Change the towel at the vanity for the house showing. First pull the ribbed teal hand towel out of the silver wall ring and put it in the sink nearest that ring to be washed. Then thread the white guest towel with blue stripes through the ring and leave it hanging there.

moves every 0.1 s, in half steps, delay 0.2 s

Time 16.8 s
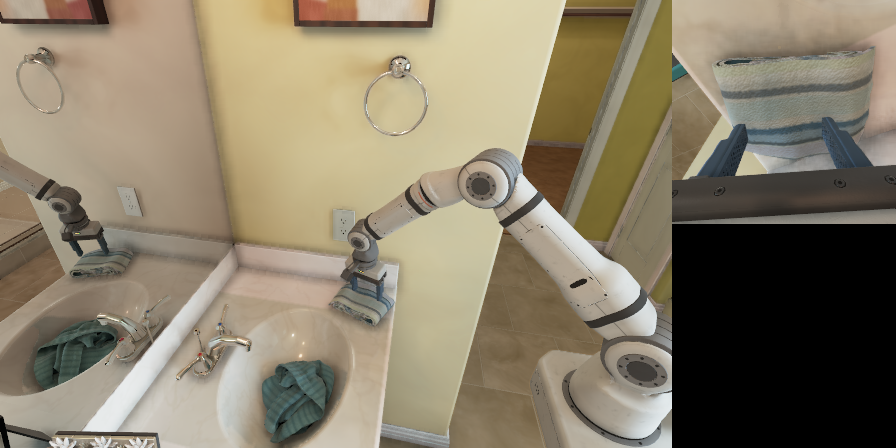C530 R523687465509599513416500555075e573569414

R502528502500500500488
R502516502
hold
hold
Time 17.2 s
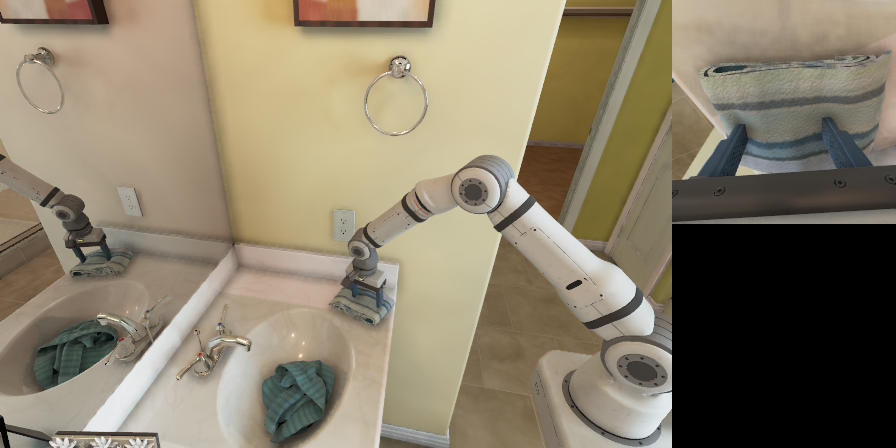C530 R523693465509599513416500555075e571572415

hold
R500500500500500500490
R500498500500500500490
R500498500500500500496
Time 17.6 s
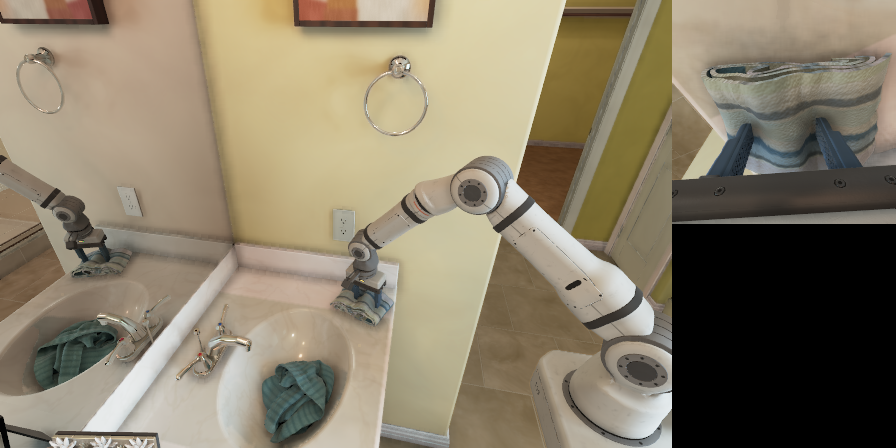C530 R524694465508599513416500555058e571572415

hold
hold
hold
R500500498500500500490
hold
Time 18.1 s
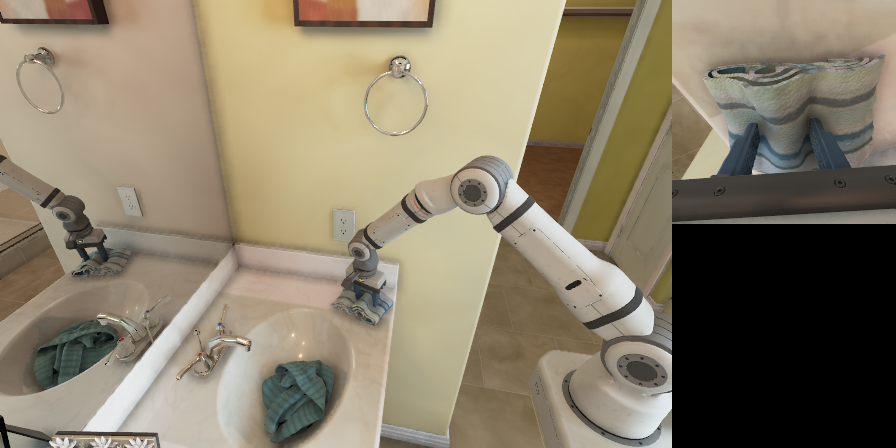C530 R523693466508599513416500555050e571572415

R500498500500500500490
R502496500500500500490
R502496500500500500490
R502498500500500500490
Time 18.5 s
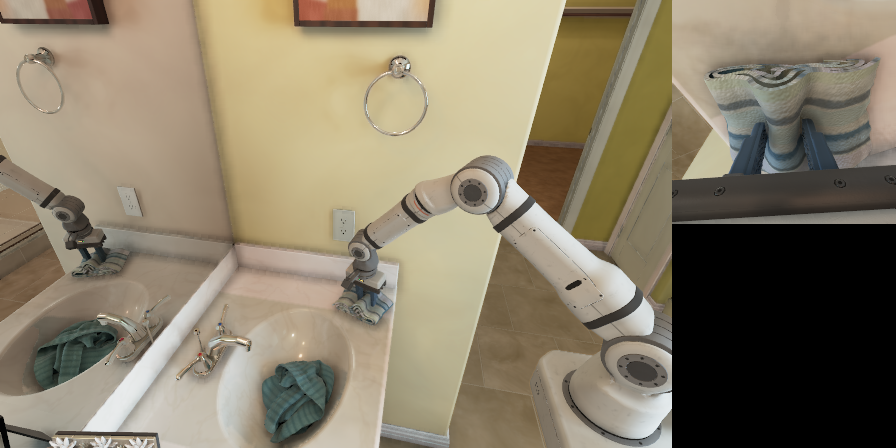C530 R523693465508599513416500555030e571572415

R500498500500500500490
R500498500500500500490
R500500500500500500492
R500500500500500500493
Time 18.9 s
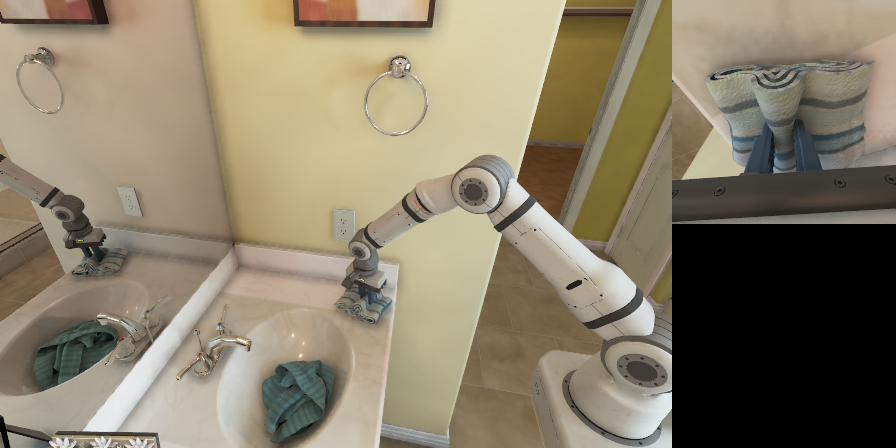C530 R524693465508599513416500555014e571571415

R500500500500500500494
R500500500500500500494
R500500500500500500494
hold
hold
